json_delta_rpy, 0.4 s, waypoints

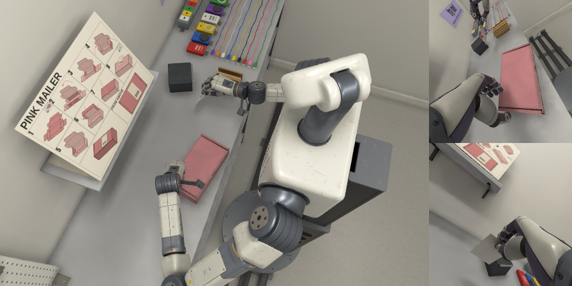R 438 -305 961, 65 2 -76, 76 -2 65, 0, tips 15 42 123, 20 53 124, 4 53 124, -13 51 121, -27 52 109. L 407 66 903, -3 9 -100, -28 96 9, 51, tips 15 -14 124, 21 -80 126, 4 -79 125, -13 -81 122, -28 -83 109. Base. Camera 164 412 2122, 13 -40 -91, -94 -33 1

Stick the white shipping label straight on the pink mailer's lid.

{"right": {"position": {"x": -65.6, "y": 87.3, "z": 2.2}, "rotation": {"roll": -1.0, "pitch": 4.5, "yaw": -11.7}, "thumb": {"thumb_x": 1.0, "thumb_y": 7.0, "thumb_z": -2.0}, "index": {"index_x": -0.4, "index_y": -6.4, "index_z": -2.7}, "middle": {"middle_x": 0.2, "middle_y": -4.0, "middle_z": -2.0}, "ring": {"ring_x": 1.0, "ring_y": -1.0, "ring_z": 0.0}, "little": {"little_x": -0.1, "little_y": -0.1, "little_z": 0.0}}, "left": {"position": {"x": 0.5, "y": -0.1, "z": -0.2}, "grip": 0.52, "thumb": {"thumb_x": 0.2, "thumb_y": -0.1, "thumb_z": 0.0}, "index": {"index_x": 0.0, "index_y": 0.2, "index_z": 0.0}, "middle": {"middle_x": 0.0, "middle_y": 0.2, "middle_z": 0.5}, "ring": {"ring_x": 0.0, "ring_y": 0.2, "ring_z": 0.0}, "little": {"little_x": -0.2, "little_y": 0.4, "little_z": -0.3}}}
